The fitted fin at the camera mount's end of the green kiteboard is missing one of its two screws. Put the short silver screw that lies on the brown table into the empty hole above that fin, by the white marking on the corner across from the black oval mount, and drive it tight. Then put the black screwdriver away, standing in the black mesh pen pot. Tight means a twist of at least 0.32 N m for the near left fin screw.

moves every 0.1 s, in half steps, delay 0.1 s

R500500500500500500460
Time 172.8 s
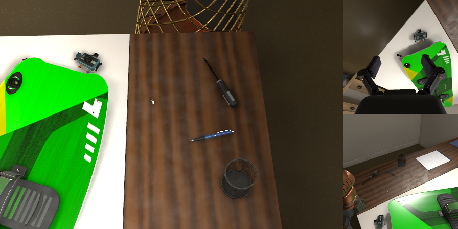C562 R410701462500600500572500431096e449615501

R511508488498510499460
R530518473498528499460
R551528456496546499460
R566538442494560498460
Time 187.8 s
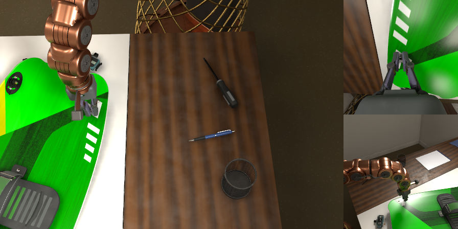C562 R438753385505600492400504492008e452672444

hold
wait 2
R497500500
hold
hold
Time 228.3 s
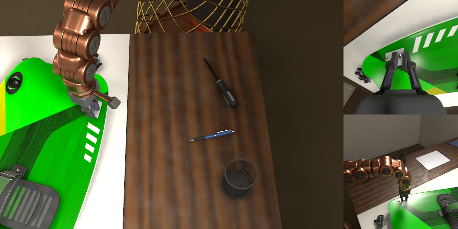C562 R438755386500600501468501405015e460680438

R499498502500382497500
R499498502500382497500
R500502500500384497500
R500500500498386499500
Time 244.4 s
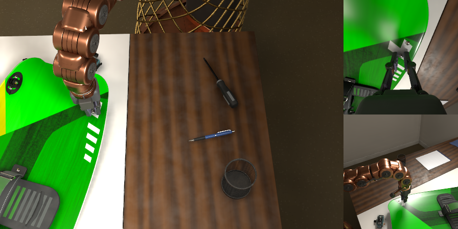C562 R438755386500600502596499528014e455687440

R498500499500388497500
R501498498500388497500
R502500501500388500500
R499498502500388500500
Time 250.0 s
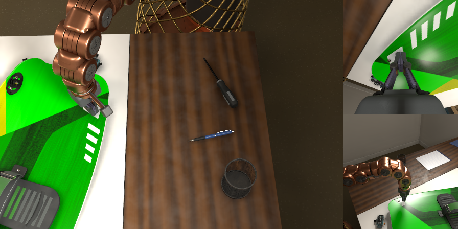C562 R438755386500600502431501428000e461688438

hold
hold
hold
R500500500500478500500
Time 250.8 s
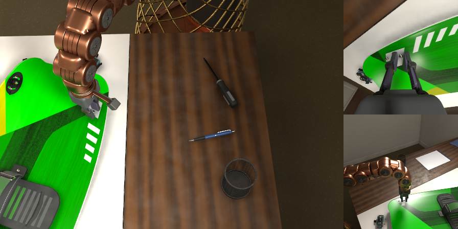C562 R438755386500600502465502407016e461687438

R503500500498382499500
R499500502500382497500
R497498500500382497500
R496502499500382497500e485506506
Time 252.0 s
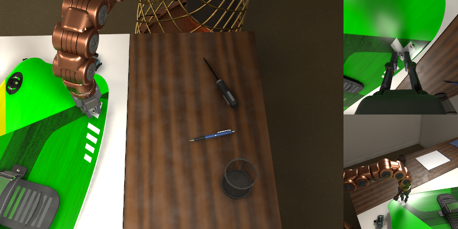C562 R438756386500600501582499557016e455687441

R502502497498386499500
R497502500500386497500
R498504499501386498500
R500502500500386500500
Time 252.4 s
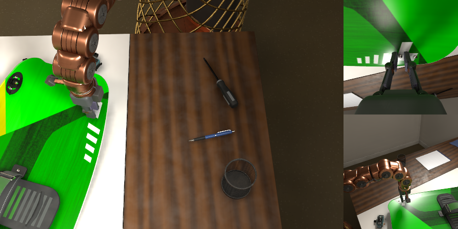C562 R438756386500600501514499599016e455688441

R497502500498386499500
R497502500498388499500
R498504499500416500500
R498502499500458500500
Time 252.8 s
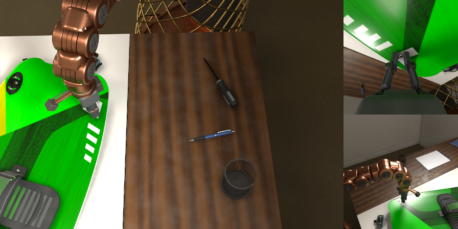C562 R438756386500600501437499577016e455688441

hold
hold
hold
R498502499497504500500e498484503
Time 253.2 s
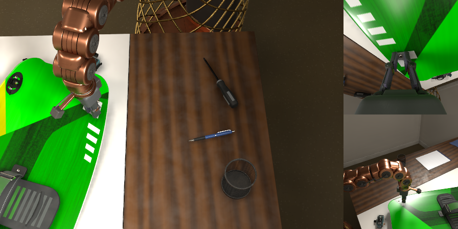C562 R438756386500600502423499564016e455688441

R498504499497504500491e498472503
Re499478502
hold
hold
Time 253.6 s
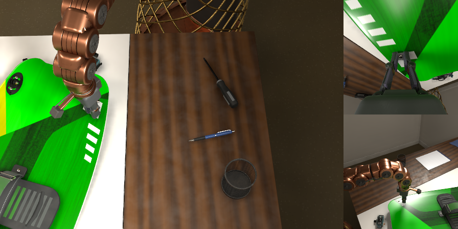C562 R438756386500600500424500565011e455685441

R500504500
hold
R500502500500510500500
R500504500500548500500
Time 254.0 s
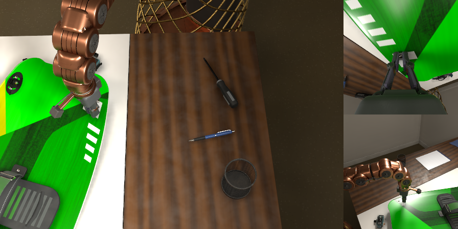C562 R438756386500600500424500565009e455685441

R500504500500592500500
R501502498499614502500
R501500498499620502500
R501500498499620502500
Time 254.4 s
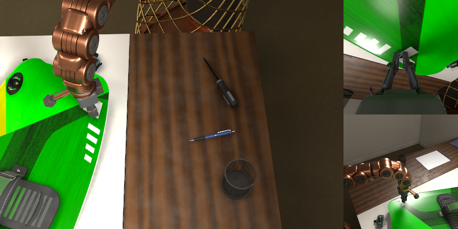C562 R438756386500600501468499595009e457682440

R503504500500620500500
R501504498500620500500
R501504498500620500500
R501504498499618502500
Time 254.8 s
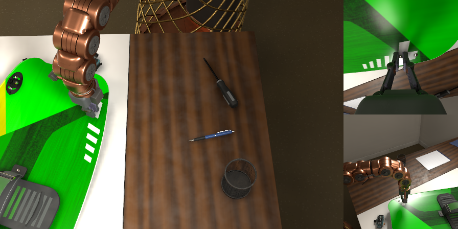C562 R438756386500600501551499586008e460682439

R501504498499616502500
R501504498497614500500
R500504497497614500500
R501502496497616500500
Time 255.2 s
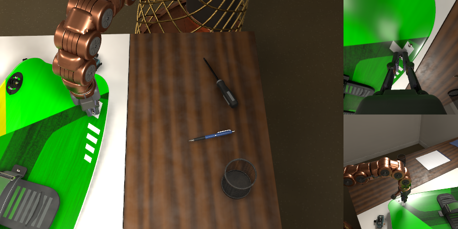C562 R438756386500600501598500521008e462688438

R498504496499616502500
R498502496499616502500
R498504496499614502500
R498502499497614500500
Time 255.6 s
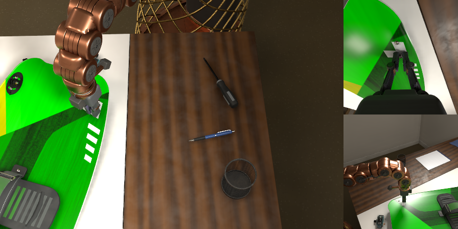C562 R438756386500600501582501442009e462689438

R498502499497614500500
R498502499499614502500
R498504499499614502500
R498504499499614502500
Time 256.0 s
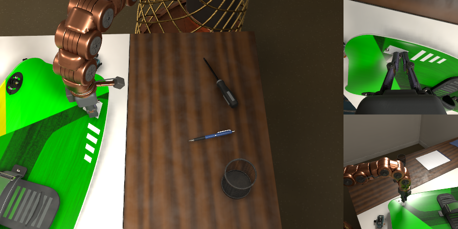C562 R438756386500600501514501401009e463689438

R498502499499614502500
R498504499500596500506
R498504499500554500500
hold
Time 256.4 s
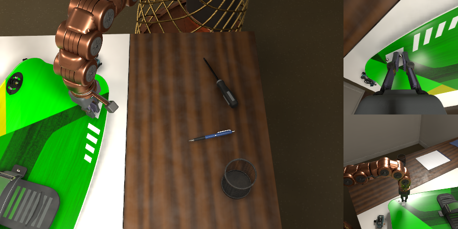C562 R438756386499600501440500420009e463689438

R502502501498504499500
hold
R500502500500500500500
R500504500
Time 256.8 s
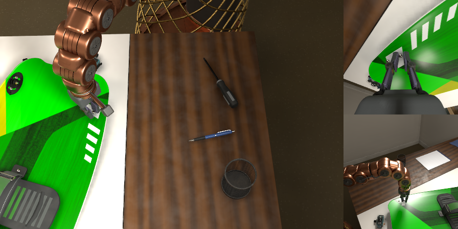C562 R438756386500600500434500425014e462688438

hold
hold
hold
R500476500e499458502
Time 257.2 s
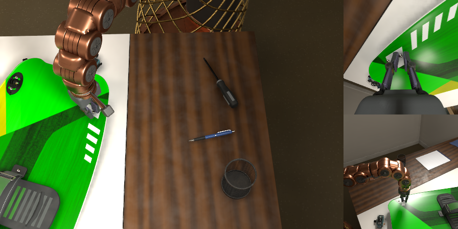C562 R438756386500600501434500425014e462689438

R503448500500500500535e496428505
R519426502502504501500e509420504
R539430504503508502500e522428504
R561448508506508502500e539430504
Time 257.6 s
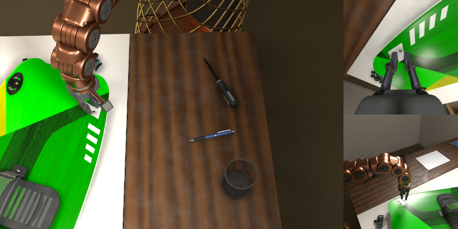C562 R439748386499600501433500426018e463678439

R572474511508508503500e550442500
R582490511508510503500e560456497
R593496512508512503500e567464498
R606498515509512504500
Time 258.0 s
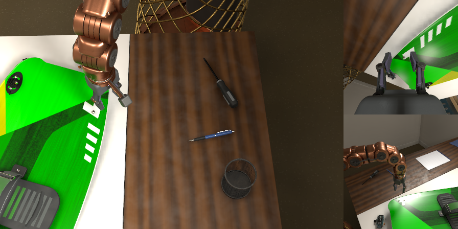C562 R454741388497600505428501431050e473664439

R608498513509512504500
R608502513509512504500
R605504514509512504500
R608504513508512506500
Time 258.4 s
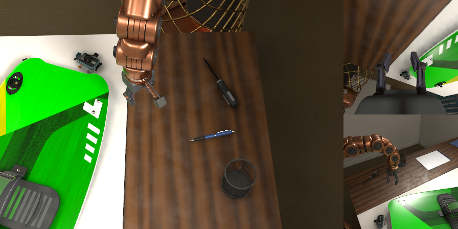C562 R476741391494599511422502437050e489659439

R608506513506514505500
R606508515508514503500
R604508515509512504500
R606510515508512506500
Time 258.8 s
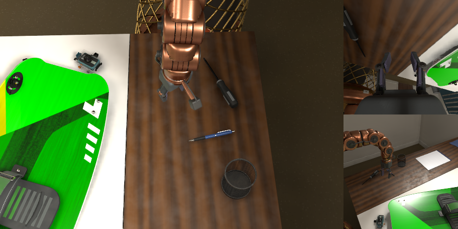C562 R498742394491598517416502445050e505659438

R606512515508512506500
R605516514508512506500
R603520512508512506500
R596528512506512505500
